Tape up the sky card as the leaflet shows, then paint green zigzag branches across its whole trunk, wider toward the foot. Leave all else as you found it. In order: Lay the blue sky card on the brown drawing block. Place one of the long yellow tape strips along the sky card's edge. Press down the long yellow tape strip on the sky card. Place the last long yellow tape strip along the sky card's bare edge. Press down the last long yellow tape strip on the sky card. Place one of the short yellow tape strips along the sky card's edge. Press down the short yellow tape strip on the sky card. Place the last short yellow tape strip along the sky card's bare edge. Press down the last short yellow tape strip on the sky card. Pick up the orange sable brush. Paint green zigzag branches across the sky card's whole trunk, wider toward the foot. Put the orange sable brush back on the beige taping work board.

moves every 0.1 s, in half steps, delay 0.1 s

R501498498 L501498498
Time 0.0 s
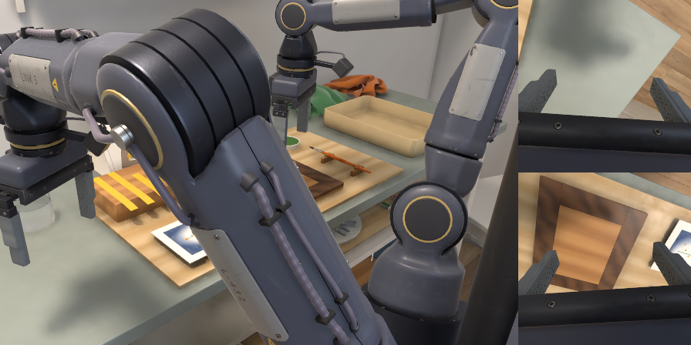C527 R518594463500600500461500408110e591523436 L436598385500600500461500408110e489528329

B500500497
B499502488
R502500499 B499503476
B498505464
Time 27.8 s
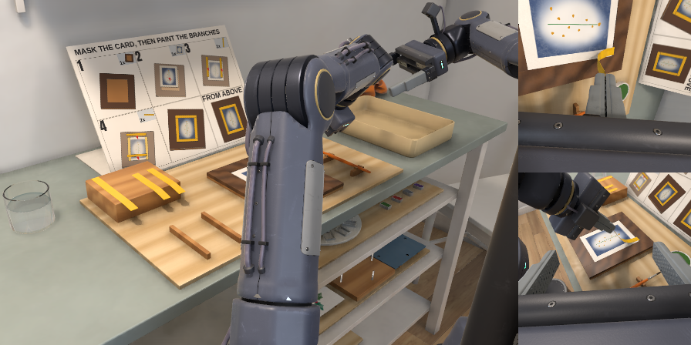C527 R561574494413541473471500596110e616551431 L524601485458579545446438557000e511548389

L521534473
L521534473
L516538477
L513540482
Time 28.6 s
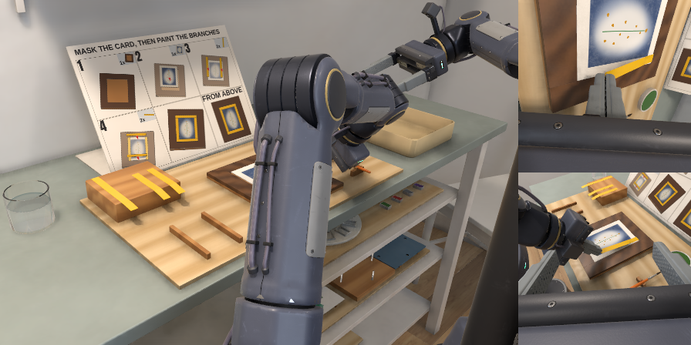C527 R561574494413541473471500596110e616551431 L530616478458579545446438557000e514548388

L503516495
L501506496
hold
hold
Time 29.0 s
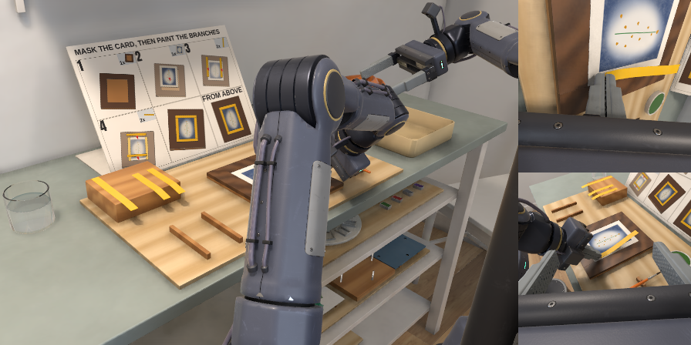C527 R561574494413541473471500596110e616550431 L531620477458579545446438557000e514548389

hold
hold
hold
hold
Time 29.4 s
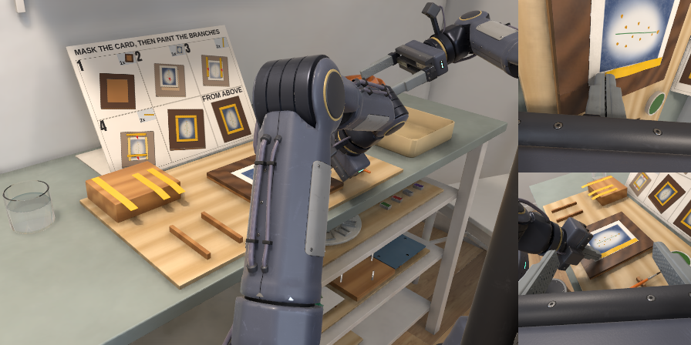C527 R561574494413541473471500596110e616550431 L531620477458579545446438557000e514548389

hold
hold
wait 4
L499498496500500500514
L499498496500500500508
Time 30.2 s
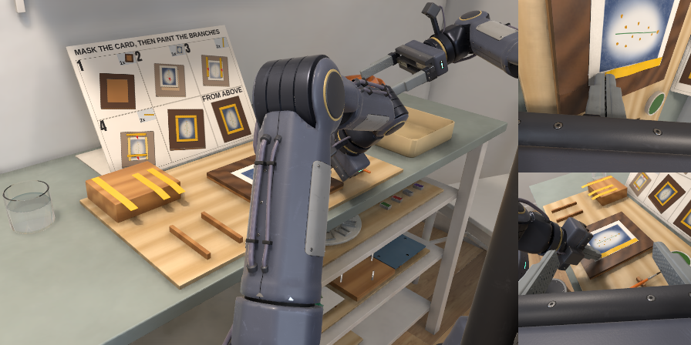C527 R561574494413541473471500596110e616550431 L531620477458579545446438557000e514548389

hold
L499498498
hold
hold
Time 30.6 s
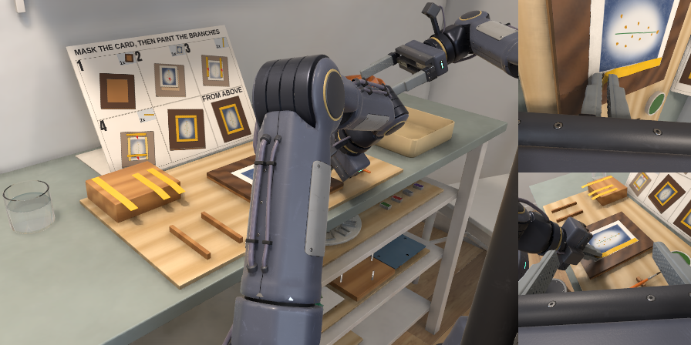C527 R561574494413541473471500596110e616550431 L531620477458579545446439557006e514548389

hold
L502498493
L507496490
L512494484
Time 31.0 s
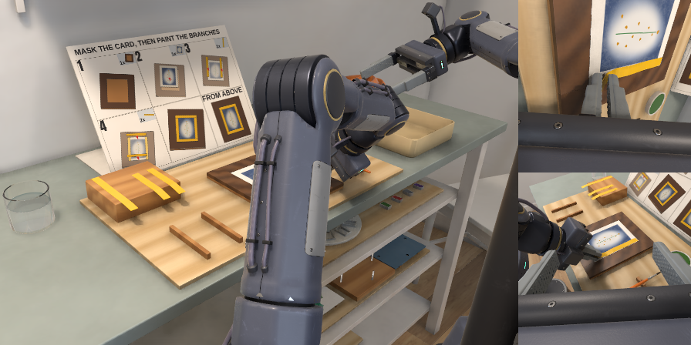C527 R561574494413541473471500596110e616550431 L531620477458579545446439557006e514548389

L515494479
L517492479
L515490481
L511486487
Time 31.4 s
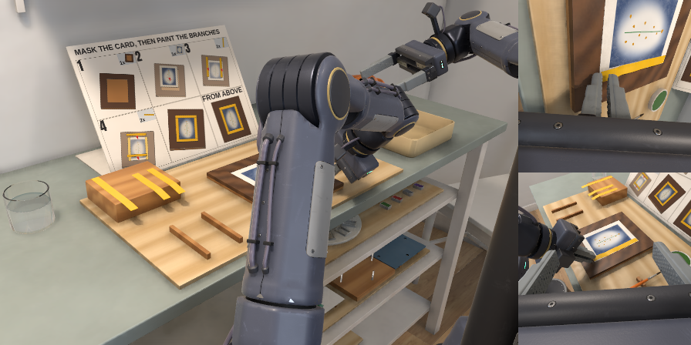C527 R561574494413541473471500596110e616550431 L535618473458579545446438557006e515547387

L504480493
L491476507
L475476522
L456480542
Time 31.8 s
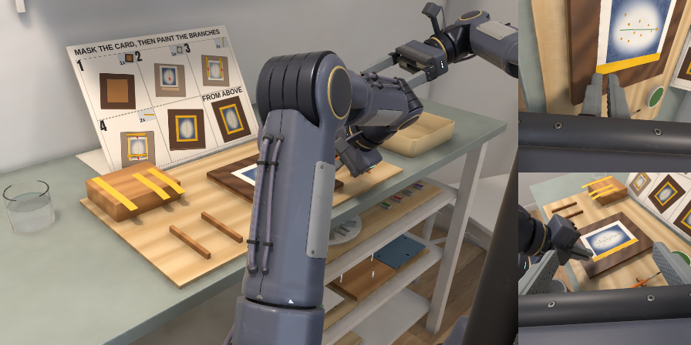C527 R562574494413541473471500596110e616550431 L535615473458579545446439557006e515546386

L442486558
L436494566
L436502566
L434502567
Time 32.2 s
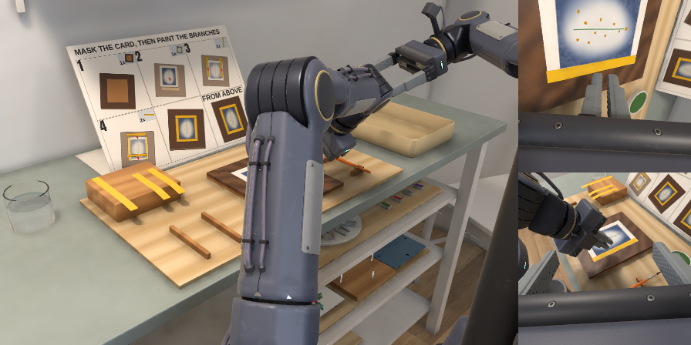C527 R561574494413541473471500596110e616550431 L523613486458579544446439558006e511549391

L436504566
L446512557
L458520543
L472524527
